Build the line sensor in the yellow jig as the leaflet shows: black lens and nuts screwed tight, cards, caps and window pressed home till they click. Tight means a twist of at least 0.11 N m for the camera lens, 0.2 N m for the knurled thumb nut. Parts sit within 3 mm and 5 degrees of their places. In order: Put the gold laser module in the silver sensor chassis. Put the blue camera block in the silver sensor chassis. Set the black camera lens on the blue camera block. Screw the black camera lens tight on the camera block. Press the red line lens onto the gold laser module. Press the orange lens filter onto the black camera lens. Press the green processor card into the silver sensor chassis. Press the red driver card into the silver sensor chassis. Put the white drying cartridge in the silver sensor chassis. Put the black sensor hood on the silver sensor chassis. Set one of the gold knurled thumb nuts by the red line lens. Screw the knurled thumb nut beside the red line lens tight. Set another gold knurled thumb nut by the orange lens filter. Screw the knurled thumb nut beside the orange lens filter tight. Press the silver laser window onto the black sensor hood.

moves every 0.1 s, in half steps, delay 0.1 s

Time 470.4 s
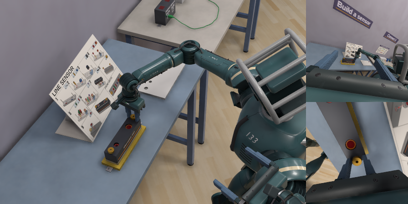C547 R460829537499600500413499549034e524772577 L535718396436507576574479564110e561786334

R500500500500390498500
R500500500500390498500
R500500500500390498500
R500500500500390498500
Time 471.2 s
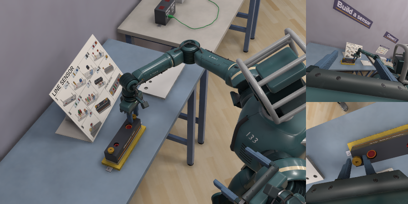C547 R459829537499600499458499409034e524772577 L535718396436507576574479564110e561786334

R500500500500390498500
R500500502500398498500
R500500500500436500500
R500500500500476500500
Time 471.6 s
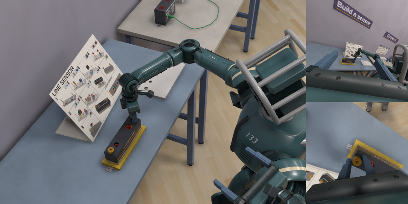C547 R459829538500600500533500405034e524771577 L536718396436507576574479564110e561785333

R500500500
R500500500500500500466
hold
hold
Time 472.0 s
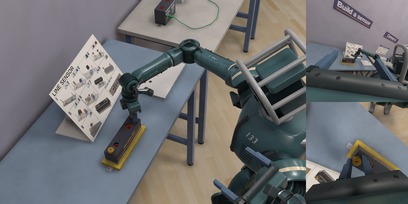C547 R459829537500600500537500407026e524771577 L535718396436507576574479564110e561786333

hold
R500500500500508500500
R500500500500546500500
R500500500500588502500
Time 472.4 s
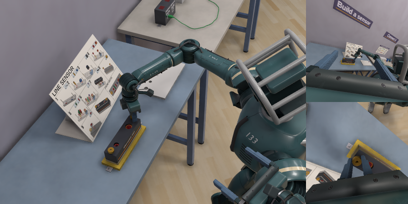C547 R459829537500600500531500405026e524771577 L535718396436507576574479564110e561786333

R500500500500608502500
R500500500500610502500
R500500500500610500500
R500500500500610502500e500498500
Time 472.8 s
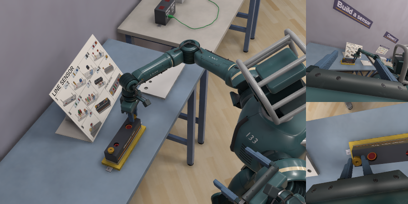C547 R459829537500600500454500411026e524772577 L535718396436507576574479564110e561786333

R500500500502610502500
R500500500500610502500
R500500500500610502500
R500500500500610502500
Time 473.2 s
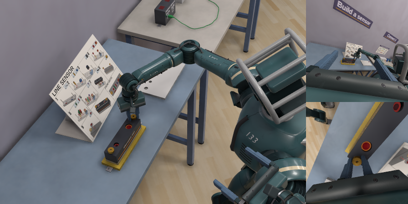C547 R459829537500600500401500484026e524772577 L535718396436507576574479564110e561786334

R500500500500610502500e498494500
R500500500500610502500
R500500500500612502500
R500500500502612502500
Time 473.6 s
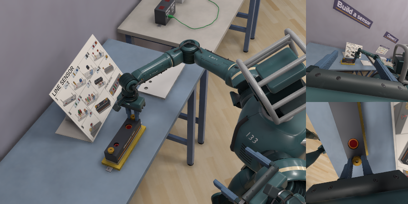C547 R459829537500600499415501553026e524771577 L535718396436507576574479564110e561786334

R500500500502610502500
R500500500502610502500
R500500500502610502500
R500500500502610502500
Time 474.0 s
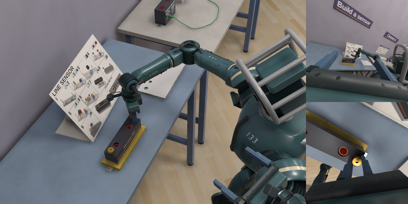C547 R459829537500600499482501598026e524772577 L535718396436507576574479564110e561786334

R500500500502610502500e500498500
R500500500502610502500
R500500500502610502500
R500500500502610500500
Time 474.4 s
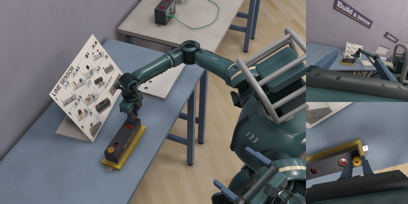C547 R459829537500600499560501580026e524773577 L535718396436507576574479564110e561786334

R500500500500610500500e498494500
R500500500500610500500
R500500500500612500500
R500500500500612502500
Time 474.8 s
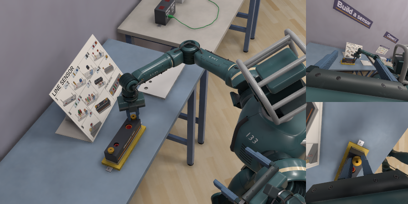C547 R459829537500600500600500499026e524772577 L535718396436507576574479564110e561786333

R500500500502610502500
R500500500502602502500
R500500500500564502500
R500500500500524502500
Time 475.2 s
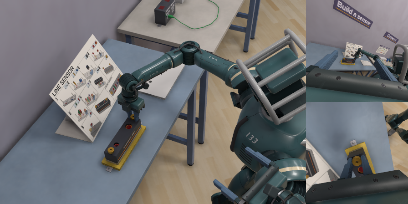C547 R459829538500600500577500436026e524773577 L535718396436507576574479564110e561786333

hold
hold
R500500500500498500510
R500500500500498500508
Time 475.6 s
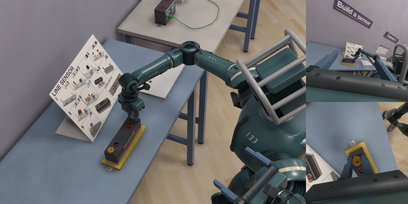C547 R459829538500600500575500434026e524773577 L535718396436507576574479564110e561786333

hold
hold
R500500500500494502500
R500500500500456500500
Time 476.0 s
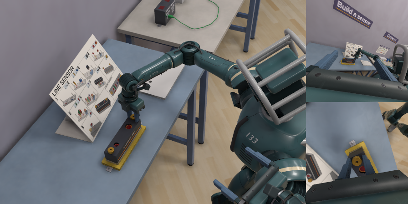C547 R459829537500600500576500435034e524773577 L535718396436507576574479564110e561786333

R500500500500414500500
R500500500500394500500
R500500500500390498500
R500500500500388498500e496494497
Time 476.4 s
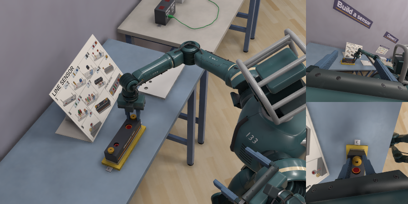C547 R460829538500600500600500493034e524773577 L535718396436507576574479564110e561786334

R500500500500388500500
R500500500500390500500
R500500500500390498500
R498500500500390498500
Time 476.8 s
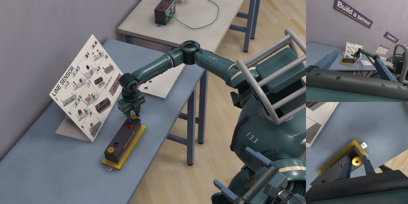C547 R460829537500600500573500569034e524773577 L536718396436507576574479564110e561786334

R500500500500390500500
R500500500500390500500
R500500500500390500500e498492500
R500500500500390498500
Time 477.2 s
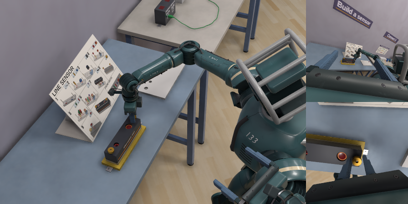C547 R459829537500600500498500600034e524773577 L536718396436507576574479564110e561786334

R500498500500390498500
R500500500500390498500
R500500500500390498500
R500500500498390498500
